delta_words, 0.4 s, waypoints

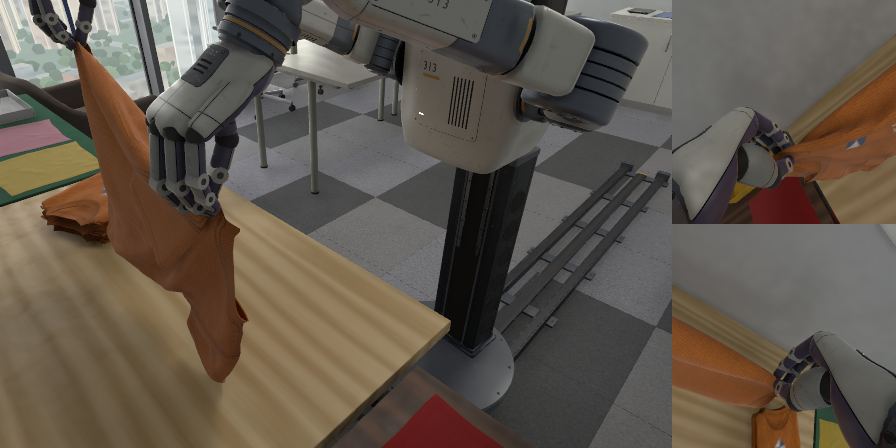R -382 145 718, -1 100 0, -78 0 -62, 0, tips 17 43 123, 21 58 126, 4 56 125, -12 51 122, -28 53 109. L -126 220 390, 0 100 0, 78 0 62, 2, tips 16 -44 122, 21 -60 125, 4 -61 124, -12 -57 122, -28 -59 109. Base. Camera 1387, 0 55 84, 100 0 0

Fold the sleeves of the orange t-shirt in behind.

R right 32 down 12 away 25t500510496i499489496m501497499r500500500l500500500 L right 31 down 12 away 24 close 2t500492497i499506498m500502499r500500500l500500500 B500500500
